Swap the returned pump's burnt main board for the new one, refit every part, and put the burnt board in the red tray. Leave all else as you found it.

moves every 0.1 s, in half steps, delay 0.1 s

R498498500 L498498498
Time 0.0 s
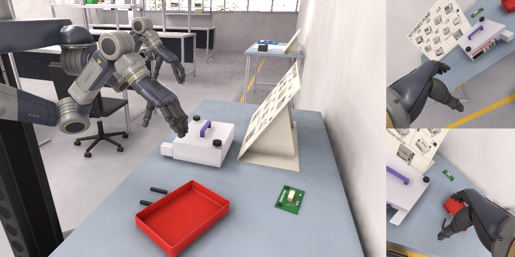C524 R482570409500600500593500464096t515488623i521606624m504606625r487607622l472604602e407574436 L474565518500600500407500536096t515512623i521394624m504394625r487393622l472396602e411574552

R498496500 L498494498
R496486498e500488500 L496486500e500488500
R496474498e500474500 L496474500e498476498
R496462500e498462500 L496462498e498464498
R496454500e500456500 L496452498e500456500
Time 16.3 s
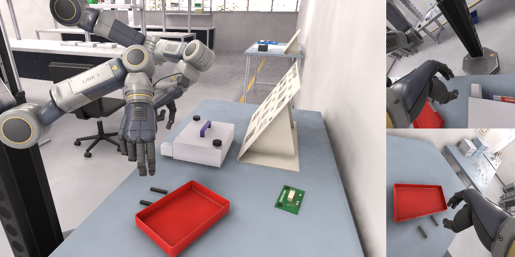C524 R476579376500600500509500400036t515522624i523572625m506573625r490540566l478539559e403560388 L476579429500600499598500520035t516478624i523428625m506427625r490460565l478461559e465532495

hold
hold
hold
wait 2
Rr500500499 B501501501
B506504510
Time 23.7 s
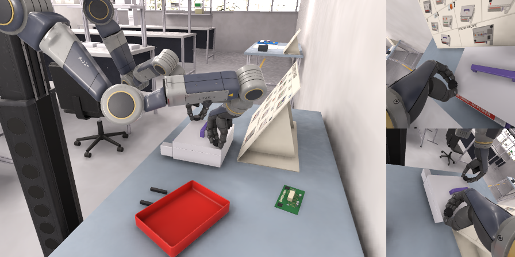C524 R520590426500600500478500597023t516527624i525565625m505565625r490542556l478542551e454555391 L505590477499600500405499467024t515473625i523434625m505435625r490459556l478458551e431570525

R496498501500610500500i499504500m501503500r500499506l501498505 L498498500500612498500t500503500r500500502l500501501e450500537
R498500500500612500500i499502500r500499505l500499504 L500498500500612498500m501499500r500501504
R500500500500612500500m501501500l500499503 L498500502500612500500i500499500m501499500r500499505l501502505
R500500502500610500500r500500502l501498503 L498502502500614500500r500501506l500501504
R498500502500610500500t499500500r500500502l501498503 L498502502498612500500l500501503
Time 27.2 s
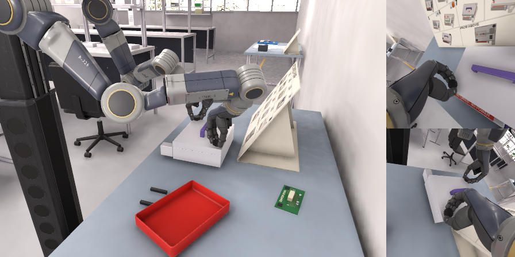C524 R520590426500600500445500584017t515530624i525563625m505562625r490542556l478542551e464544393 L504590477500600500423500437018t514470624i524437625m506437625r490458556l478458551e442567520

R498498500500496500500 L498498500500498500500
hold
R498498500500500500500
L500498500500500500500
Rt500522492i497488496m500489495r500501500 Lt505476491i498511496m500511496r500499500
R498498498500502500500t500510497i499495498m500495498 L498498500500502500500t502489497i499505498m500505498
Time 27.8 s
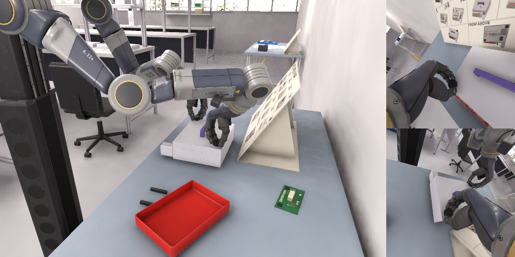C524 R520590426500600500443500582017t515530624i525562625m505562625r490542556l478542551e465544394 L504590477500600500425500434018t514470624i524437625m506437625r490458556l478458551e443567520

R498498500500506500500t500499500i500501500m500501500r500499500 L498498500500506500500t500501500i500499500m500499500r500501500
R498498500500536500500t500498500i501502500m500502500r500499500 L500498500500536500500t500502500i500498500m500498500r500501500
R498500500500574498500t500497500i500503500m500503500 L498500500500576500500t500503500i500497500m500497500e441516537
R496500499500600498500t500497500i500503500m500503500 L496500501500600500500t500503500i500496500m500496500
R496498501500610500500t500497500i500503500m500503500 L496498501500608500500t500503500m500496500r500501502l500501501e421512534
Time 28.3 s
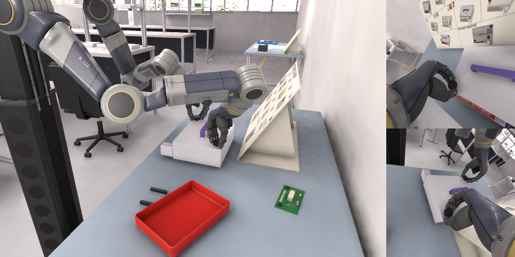C524 R520590426500600500477500597023t515527624i525566625m505565625r490542556l478542551e454555392 L505590477499600500405499468024t515473624i524434625m506434625r490458556l478458551e431570526

R498498500500612500500i500502500r500500501l500500501 L498498500498612498500i500498500r500501506l501502505
R498500500500610500500i499501500m501502500r500500503l500498504 L498498500498612498500r500501505l500502504e491482563
R498500500500610500500i499501500r500499504l500499503 L498500500500612500500i500499500m501499500l501502504
R500498502500610500500r500498507l501498505 L498502502500612500500r500500502l500501504
R500498502500610500500r500499505l500500503 L498500502498610500500r500500502l501501504
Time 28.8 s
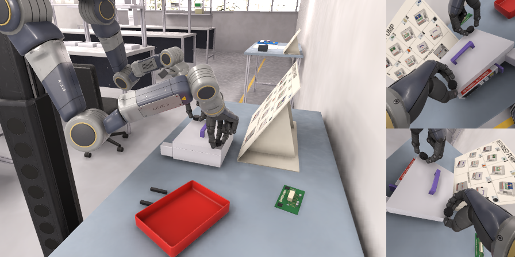C524 R520590426499600500573501568029t515525624i524569625m506569625r490541559l478541554e431569398 L504590477500600502424499565030t514476624i524431625m506431625r490460561l478461555e431563543

R498500502500608500500r500499504 L498498502498608502500r500500502
R496500503498606498500r500500502l500500502 L500496500498606502500r500500502
R498498502498604498500r500500502 L500496498496606501500r500500502l500500501
R498500500498606500500l501499503 L499496496498608500500r500500502
R498500500498610502500r500500501l501500501 L500496498500610500500r500500502
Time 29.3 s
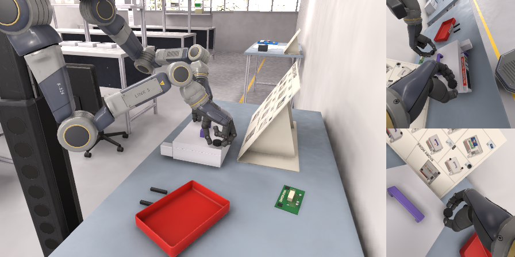C524 R520590426500600501597500475029t515525624i524569625m506569625r490540565l478540558e429570405 L504590477500600500515500599030t514476624i524431625m507430625r490460565l479461559e455547548

R500498500498612500500t500503500i500496500m500496500l501499501e572468538 L500498498500610502500t501495500i500504501m500505500e597438449
R500498500498612500500 L498498498498612502500
R498498500498586500500t500503500i500496500m500496500 L498496498498586500500t500495500i500504500m500505500
R496496503498542502500t501499500i500496500m500496500 L497498496500542500500t500496500i500505500m500505500
R494496501498512502500t501502500i499500500m501500500 Lt500495499i499504499m500503499
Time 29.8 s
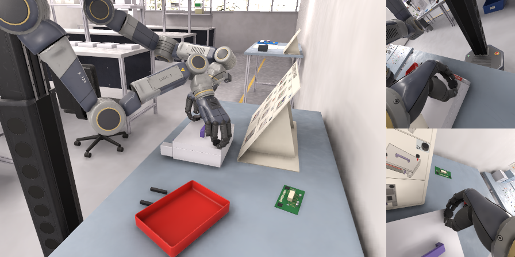C524 R520590426501600500541500409024t514526624i524565625m506565625r490540566l479539559e443563414 L505590477500600499587501550022t515472625i524435626m507435626r490460566l478461560e473536536

Rt502511498i499496499m500497499r500500499l500501499 L496498501t501485495i498509497m499507497r500500497l501499498
R498500500500474500500t502522494i498491497m500491496r500500497l500500497 L496500501500474498500t502474490i498513495m499511494
R500500500500430502500t503528490i498487496m499487495 L498500500500430500500t503472489i498513495m499512494r500500497l501499497e457528546
R498500498500400502500r500500497l501500497 L498498500500398500500i498514496r500500497l501500497
R498500498500388500500t502527490i499488496r500500497l501501497 L496498499500390500500m500512495r500500497
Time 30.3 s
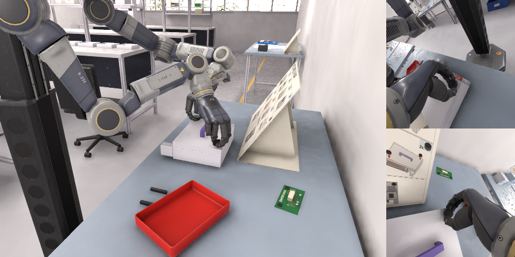C524 R520590426499600500567501426018t516529624i523562625m506562624r490540563l479539557e436567408 L505590477500600500567500575018t514470624i524437625m506437624r490460563l479460557e464541544

R498500498500388498500 L498498498500390500500r500500497l500500498e408554544
R498500498502390498500i499487496r500500497l500500498 L498500498500390500500t505473490i498514495r500500497l500500498
R498500498502392500500r500500497l500500498 L498500498500392500500
R498500498500394500500 L498500498502394500500t506473490r500499497l500499498
R498500498500394500500 L498500498502394500500
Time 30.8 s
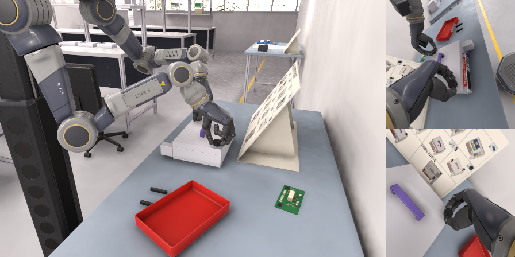C524 R520590426499600500598501519018t516530624i524562625m506562625r491540559l479540553e427570400 L505590477499600500471500596018t513470624i524437625m507437625r490460559l479460554e440556549

R498500498502390500500m500488495r499501498l500501499 L498500498500390498500
R498500498502388500500 L498500498500388498500t505474490i498513495r500499499l500499498
R498500498502386500500 L498500498502388500500
R500500498500388502500t501526491r500501499l500501499 L498500498502388500500e493530424
R500500498500390502500 L498500498502390500500t506473489r499499499
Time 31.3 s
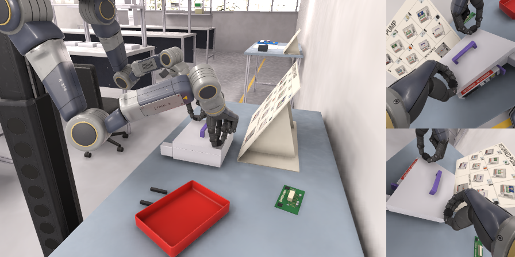C524 R520590426501600500534500594018t516530624i524562625m506562625r490541557l478541552e445562392 L505590477499600499403499524018t514470624i525437625m507437625r490458557l478459551e426569531

R498500498500392500500 L498500498502392500500
R498500498500392500500t500525490r500502499 L500500498502390500500e591482460
R498500498500404502500t500517494i498491497m500492496r500501500 L500498498502404500500t503482494i498509497m499508497
R498500498500448502500t500504499i500498499m500498499r500499500 L500498498502448500500t500496499i499502499m500502499
R498498500500500500500t500499500i500501500m500501500r500499500 L500498500502500500500t500501500i500499500m500499500
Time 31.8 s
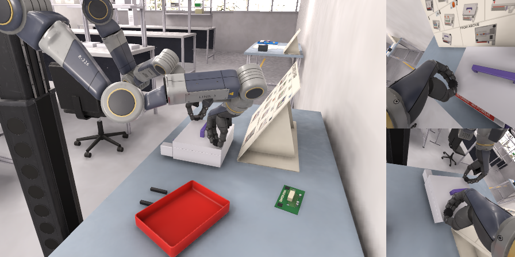C524 R520590426500600500445500584018t516530624i524563625m506563625r490542556l478542551e464544393 L505590477500600499422500437018t514470624i524437625m506437625r490458556l478458551e442567520

R498500500500554500500t500498500i500502500m500502500r500499500 L498498500502552500500t501502500i500497500m500497500
R498500498500590500500t500497500i500503500m500503500 L496500499500590500500t501502500i501496500m500496500e430516541
R496498499500606500500t501496500i500504500m500504500 L496500501500606500500t500503500i500495500m500496500
R498498500500610498500 L498498500500610500500i500497500e437504537
R498498502500612500500r500500501l500500501 L498498500500612498500r500500502l500501501e473488555
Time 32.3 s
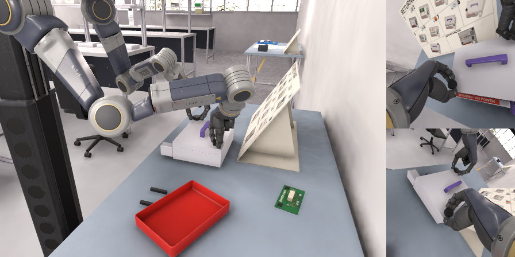C524 R520590426500600500508500600027t516526624i525567625m506568625r490541556l478542551e446561392 L504590477499600500400499497027t514474624i525432625m506433625r490458556l478458551e426570529

R498500500500612500500t499499500i499501500r500500503l500499501 L500498502500612498500i500499500m500499500r501503503l501503503
R498500502500610500500i499501500r500499504l501498505 L498500502500612500500i499499500r500502506l501502505
R498498502500610500500m500501500r500499507l500499503 L498500502498612502500r500501504
R498498502500608500500l501498504 L498500502498610502500r500500503l500500503
R498500500498606500500l501498503 L498498500498608500500r500500502l500499503
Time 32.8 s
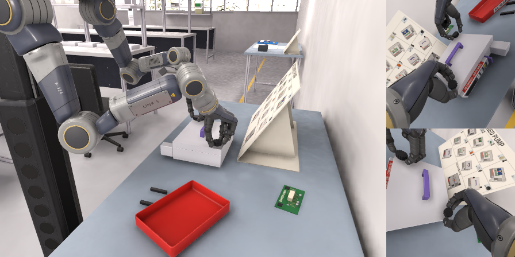C524 R520589426500600501590500543030t515524624i524569625m506569625r490540562l478540555e428570399 L504590477500600501447499585030t514476624i524431625m506431625r490460562l479461555e438557549

R498500500498606500500r500500502 L500498498498608500500r500500502
R498500500498606500500r500500502l500500502 L500496498498608500500r500500502l500500502
R500500502498608500500 L500496498498608500500r500500502
R500500502498610500500t500503500i500496500m500496500l500501502 L500498498500610500500t501496500i500503500m500503500r500500502l501501502
R498498500498612500500t500504500i500495500 L500498498500612500500m500504500r500500502e593440439
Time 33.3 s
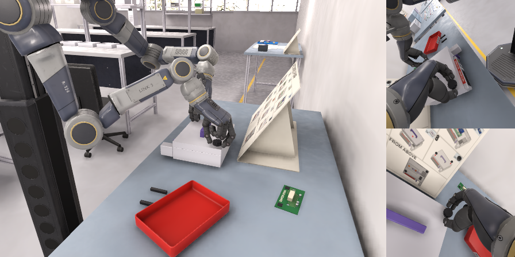C524 R520590426500600501585500447030t515524624i524569625m506569625r490540566l479538558e434568407 L505590477500600500544500590030t514476624i524431625m506431625r490460565l478461558e463542545

R498498500498604500500m500496500 L498496498500604500500t501496500i500503500
R496496501498566502500t500499500i500495500m500495500 L498496498500564500500t500496500i500503500m500504500
R496496501498524502500t500501500i499500500m501500500 L498498498500522500500i500503500m500499500
Rt501508498i499497499m500498499r500501499l500500499 Lt500501500i500504500
R496498501498492500500t502518495i499494497m500494497r500500497l500500497 L496498499500492500500t500491497m500504498r500500499l500500499
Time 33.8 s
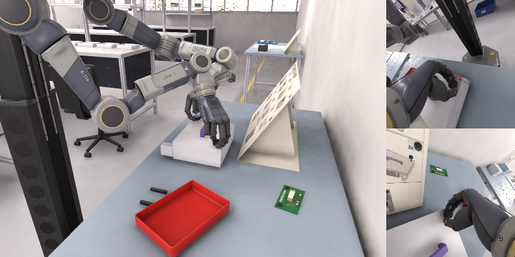C524 R520589426501600500539500408024t515525624i524563625m507564625r490540566l479539560e443563414 L505589477500600500587500548022t515472624i524435625m506434625r490460566l479461560e473535536

R498500500500454502500t503527491i499488496m499489495 L498500498500454500500t502481494i499507498m499510497r500500497l500500497e475516529
R500500498500412502500i498487496r500500497l501500497 L498500500502412500500t502483495i499505498m499508498
R498498498500392500500t502526491m499490496r500500497l501501497 L496500501500392500500t502483495i499506498r500500497l501500497
R498498498500388498500r500500497 L496500499500388500500t503481494i498508497m500508497r500500497l501499497e410554554
R498500498500390498500i498487496m500490496r500500497l500501498 L498500498500390500500t504478493i498510497m500509497
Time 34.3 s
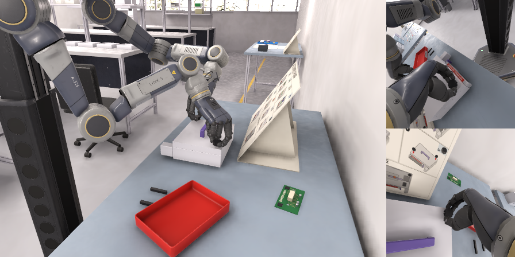C524 R520590426499600500587501450018t516530624i523563625m506562624r490540562l479540555e431569405 L505590477500600500540500592019t514470624i524436625m506436625r490460563l479461557e457545548

R498500498502392500500r500500497l500500498 L498500498500392500500t504475490i498512496m500512495r500500497l500500498
R498500498502392500500 L498500498500394500500r500500497l500500498
R500500498502392500500t501524491i498486495r500501498l500501498 L498502498502394500500l500500498
R500500498500392500500e541484465 L497500496502392498500r500499497l500499498
R498500498500390500500 L497500496500390498500
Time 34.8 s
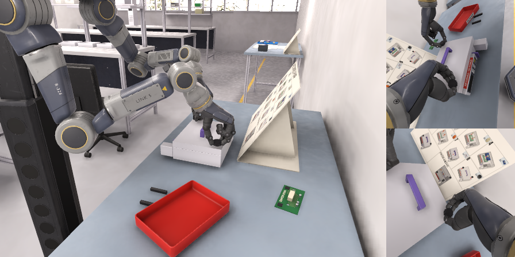C524 R520589426500600500588501547018t516530624i524563625m506563624r491540558l479540552e431569397 L504590477499600500444499583018t515469623i524436625m506437624r490460559l479460553e434560547

R498500498502388500500r499501499l500501499 L499500496500390500500
R500500498502388502500 L500500498502388500500t504475491r499499499l500499499
R500500498500390502500 L500500498502390500500e510524427
R498500498500392500500t501524491r500501499 L500500498502392500500
R498500500500392500500 L500500500502392500500m500510496r500498499l500499499e580488458
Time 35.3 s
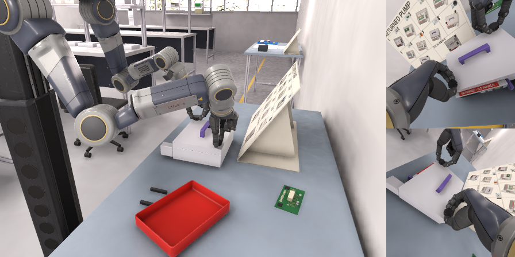C524 R520589426500600499505501600018t516530624i524563625m506563624r490541557l478542551e452556390 L504589477500600499400499494018t514470624i523437625m506437624r490459557l478459552e430569527

R498500500500390500500 L500500500502390500500
R498498498500422502500 L500498500502422500500
R498498498500468502500 L498498498502466500500
L498498500
R498498498500500498500 Lt506474490
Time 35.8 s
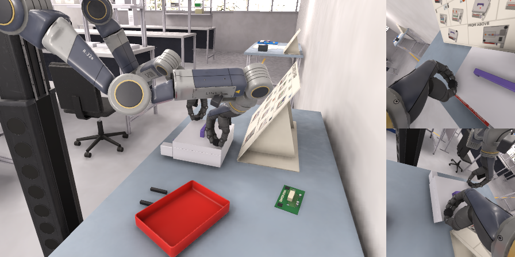C524 R520589426499600500443500582018t515530624i524563625m506563624r490542556l478542551e465544392 L504589477501600499425500434018t514470624i523437625m506437624r490457556l478458551e443567520

Rt501522492i498488496m500490496r500501499 Lt505476492i498510497
R498500498500502500500t500510497i499494498m500495498 L500498500502502500500t502489497i499504498m500504498
R498498498500506500500t500499500i500501500m500501500r500499500 L500498500502506500500t499500500i500499500m500499500
R498500498500536500500t500498500i500502500m500502500r500499500 L500500500500536500500t499502500i500498500m500498500
R498500500500576498500t500497500i500503500m500503500 L498500500500576502500t499503500i500497500m500497500e442514540
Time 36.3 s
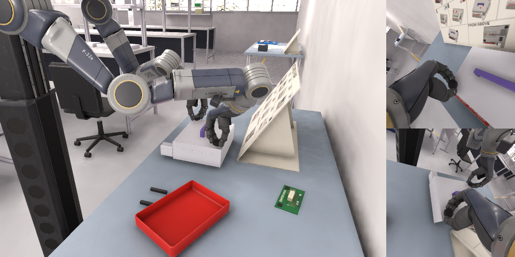C524 R520589426500600500447500585021t515528624i524564625m506564625r490542556l478542551e462546391 L505589477500600500421500438021t514472624i523436625m506436624r490457556l478458551e440567522

R498498500500600498500t501497500i500503500m500503500 L496500501500600502500t500502499i500497500m500497500
R498498500500608500500 L496498501500610500500e424510542
R496498501500610500500t500498500m500501500 L496498501500614498500t500501500e452496551
R498500502500612500500i500501500r500500502l500499501 L498500500498614498500t500502500m500499500r500502504l500502503
R500500502500612500500m500501500r500501504l500498504 L498500500498612498500t501501501i500499501m500498501r500501504l500501503
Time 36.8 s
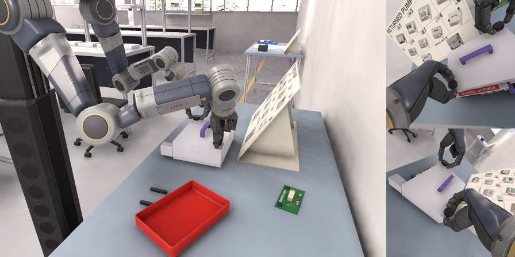C524 R520589426500600500539500592027t515525624i524568625m506568625r490542556l478542551e439565393 L504589477499600501404499529027t514475624i523433625m506433624r490457556l478458551e427567535

R498500502500610500500i500501500r500499505l500499503 L498500500500612500500r500502507l501502506
R498498502500608500500t500499501r500499503l501499505 L498500502500610500500l501500504
R498498500500606500500r500497504l500500503 L498498500498608500500i500499500r500500504l500500503
R498500500498606500500i500501500l500500503 L498498498498608502500r500500502l500500502
R498500502498606500500r500499503l500500502 L500496498498608502500r500500502
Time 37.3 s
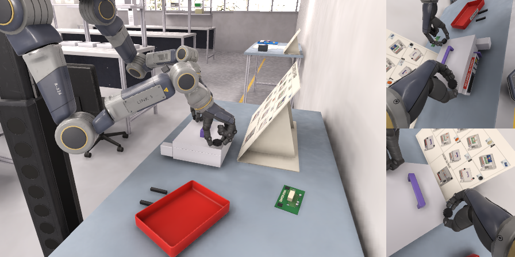C524 R520589426499600501599501515030t515524625i524569625m506569625r490540562l478540557e427571401 L504590477500600501474499597029t515475624i523431626m506431625r490459563l478460557e445552551

R498500502498608500500r500500502 L500496498496608501500
R498500500498610500500 L500496498498610500500r500500502l500500501e597442463
R498498500498610500500t500506500i500495500m500496501r500501502l501499502 L497496496500612500500t500495500i500505500m500505500r500501501l501501502
R498498500498612500500 L497498496500612500500
R496498503498588500500t500506500i500495500m500496500 L498498498498586500500t500495500i500505500m500505500e561456443
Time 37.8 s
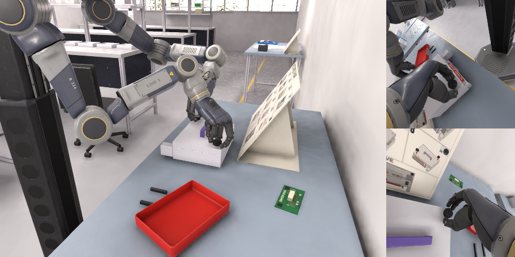C524 R520590426501600501564500423027t515526625i524567625m506567625r490540565l479539559e440565411 L505590477500600500570499571026t515473624i523433626m506433626r490460566l479461559e470537540

R496496503498542502500t500502499 L498496498500542500500t500499500i500501500m500501500
R498496500498510502500t501509497i499498499m500497498r500500499l500500499 L498498498500510500500t501490497i500505498m500505498r500500499l500500499
Rt502518494i499493498m500493497r500500497l500500497 Lt502479493i499510496m500510495r500500497l500500497
R498498498500474502500t503528490i498489496m499489495 L498498498500474500500t503472489i498514495m499513494l501500497
R498498498500430502500t503528490i498488496m499488495r500500497l501500497 L498498498502430500500i498512496r500500497
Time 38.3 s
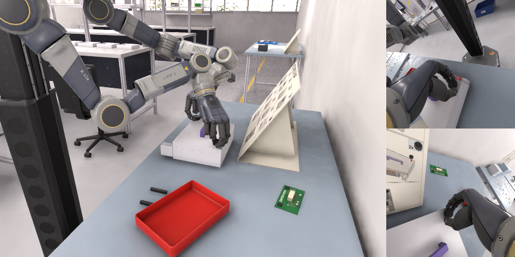C524 R520590426500600500541500409020t515529624i524563625m506564624r490540564l479539558e442563413 L505590477500600500586500550019t515470624i524437625m506437625r490460564l479461558e472535538

R498498498500400500500r500500497l501501497 L496498499502400500500i498513496m499513495r500500497l501499497e429546561
R498498498500390498500 L496498499500390500500
R498498498500388498500r500500497l500500498 L498498498500390500500r500500497
R497498496500390500500r500500497l500500498 L498500498500392500500r500500497l500500498e408550534
R497498496500392500500 L498500498500392498500
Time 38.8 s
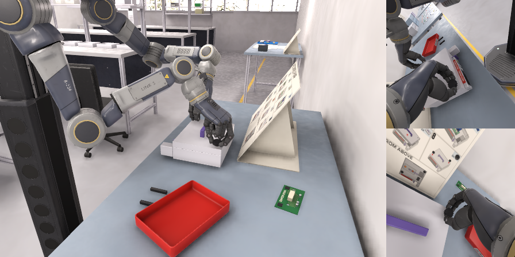C524 R520590426499600500598501479018t515530624i523563625m505563624r491540560l479540555e428570402 L505590477499600501511499599018t515469624i524437625m506437625r490460560l479460555e450549551

R500498498502392498500t501526490r499501498l500501498 L498500498500394500500r500499497l500500498
R500498498502392498500 L498500498500394500500
R500498498502390500500 L497500496502392500500
R500498498502386500500i499488496r500501499l500501499 L499500496502390500500r499499499l500499499
R500498498502386500500 L500500498500388500500
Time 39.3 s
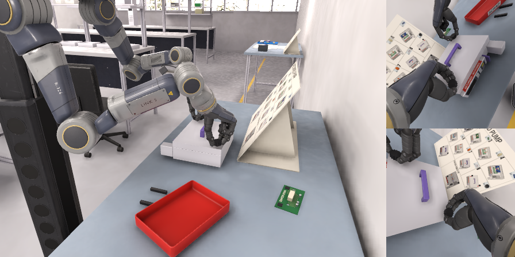C524 R520590426499600499570501571018t516530624i523563625m505563624r490541558l479541552e436567395 L504589477500600500422500562018t515469624i524437625m505437625r490459557l479460552e429564542

R500498498502386500500 L500500498500388500500
R500498500500388500500t500526490i498488496r500501499l500501499 L500500500502390500500r500498499l500499499e527516434
R498498500500390500500 L498500500502392502500
R498498500502390500500 L498500500502390502500
R498498500502404502500t500517494i498492497m500492497 L498498500502404500500t503482495i498508498m500508497e588480454
